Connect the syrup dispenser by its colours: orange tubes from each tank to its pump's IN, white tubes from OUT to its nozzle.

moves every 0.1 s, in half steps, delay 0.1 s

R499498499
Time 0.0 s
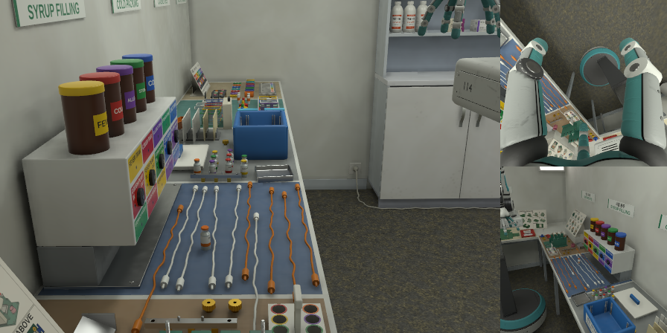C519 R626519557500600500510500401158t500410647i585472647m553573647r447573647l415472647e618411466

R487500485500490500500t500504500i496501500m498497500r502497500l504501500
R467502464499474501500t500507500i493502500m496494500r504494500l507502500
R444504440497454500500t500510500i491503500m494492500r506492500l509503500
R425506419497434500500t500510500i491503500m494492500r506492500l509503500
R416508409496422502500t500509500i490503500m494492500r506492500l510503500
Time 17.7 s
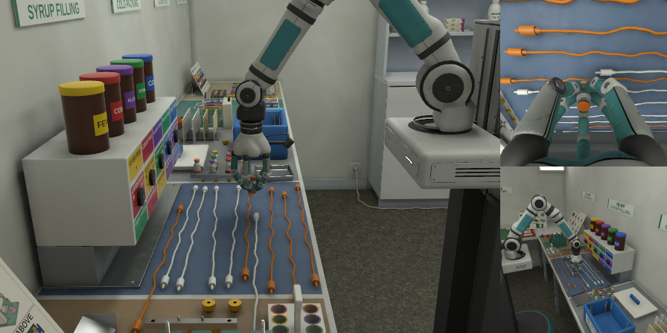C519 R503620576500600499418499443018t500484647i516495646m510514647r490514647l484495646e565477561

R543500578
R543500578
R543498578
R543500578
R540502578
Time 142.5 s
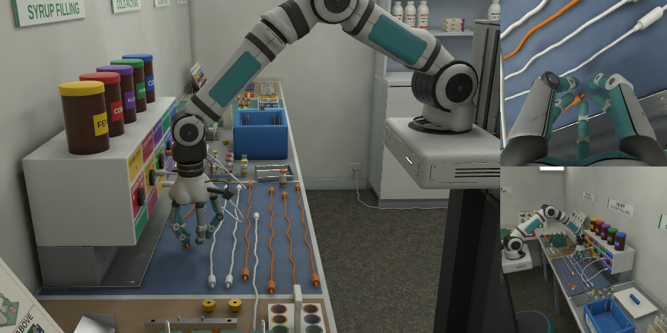C519 R468627514502600499401502490034t500474646i524493647m514521647r485520646l477492646e543499532

hold
hold
hold
hold
hold
hold
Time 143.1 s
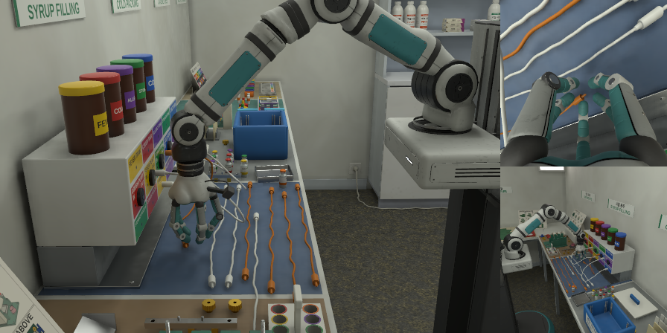C519 R468627514502600499401502490033t500475646i524493647m514520647r485520646l477492646e543499532

R492500512505508507500
R482504522509516514500
R479506529509520517500
R479506529511520518500
R481506526511516515500
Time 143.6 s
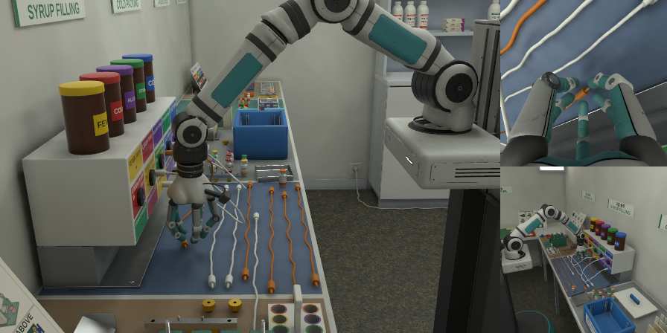C519 R463628519493600506400493501033t500475646i524493647m514520647r485520646l477492646e544499532

R485506519508514512500
R492512512505508507500
R499518507
R500520503
R501518501
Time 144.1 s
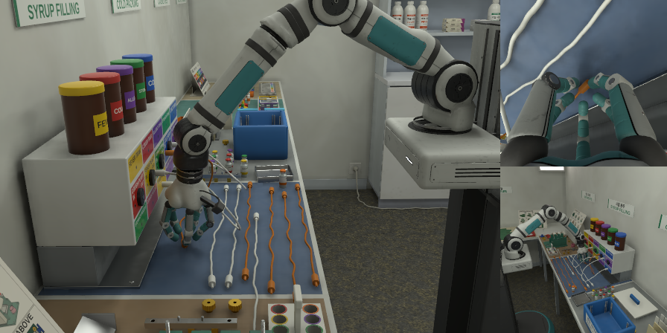C519 R460632522487598512401486509033t500475646i524493647m514520647r485520646l477492646e542502532

R504514501
R503510503t500501500i499500500m499498500r501499500l501500500
Rt500505500m497496500r503497500l504501500
R502498504m497496500
R502498504t500504500m497496500r503496500l504501500
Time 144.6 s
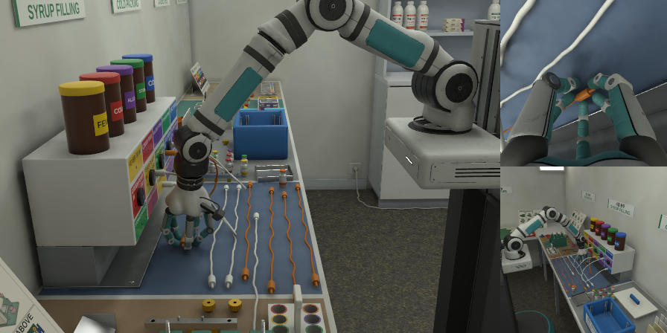C519 R460635522487598512401486509030t500477646i523493647m513518647r486519646l478493646e541503532

R502498504t500505500m497495500r503496500l504502500
Rm500499499r503496500l504502500
Rt500504500m500500499r499500500l499500500
Rt500505500r499501500
hold
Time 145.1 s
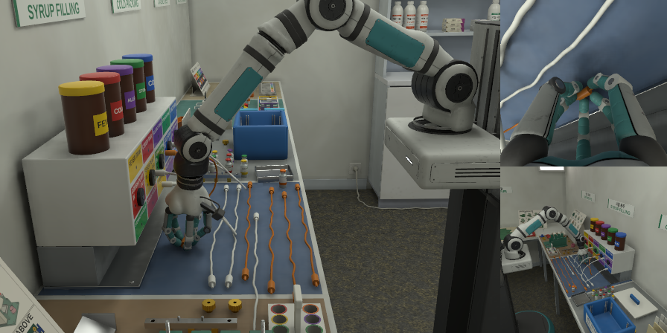C519 R460635523486598512401485509021t500484646i523492647m511516647r489516647l481493647e541503532

Rt500505500
Rt500505500
Rt500505500
Rt500505500
Rt500501499i497501499m499498499r502497498l502501499
